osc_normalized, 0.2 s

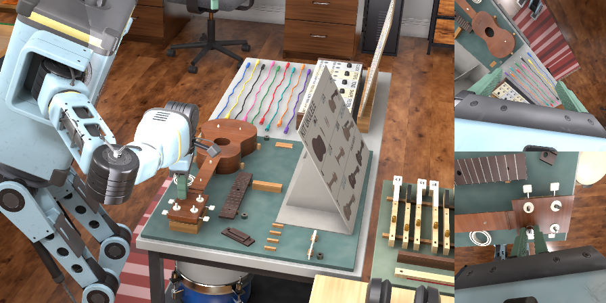R 336 -244 884, 0 0 -100, -6 -100 0, 15. L 366 282 1210, 0 0 -100, -42 91 0, 110. Base. Camera 494 -1782 1878, -3 87 -49, 100 4 1

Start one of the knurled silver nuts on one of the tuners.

[0.000, 0.000, 0.000, -0.001, -0.002, -0.691, 0.99, 0.000, 0.000, 0.000, 0.000, 0.000, 0.000, -1.00, 0.000, 0.000, 0.000]
